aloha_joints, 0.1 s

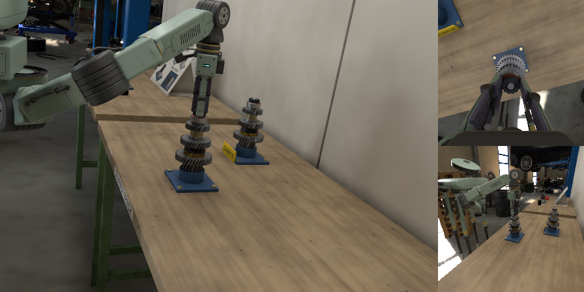R joints 57 113 -65 91 -65 113 -127, 689 -51 219, 0 0 -100, -16 -99 0, 35. Torso joints 602. Base. Camera 458 -1204 496, 24 92 -30, 97 -21 14
[0.989, 1.967, -1.138, 1.580, -1.133, 1.964, -2.211, 0.29, 0.602, 0.000, 0.000, 0.000]

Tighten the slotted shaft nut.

[1.020, 2.031, -1.194, 1.580, -1.076, 1.901, -1.730, 0.19, 0.602, 0.000, 0.000, 0.000]
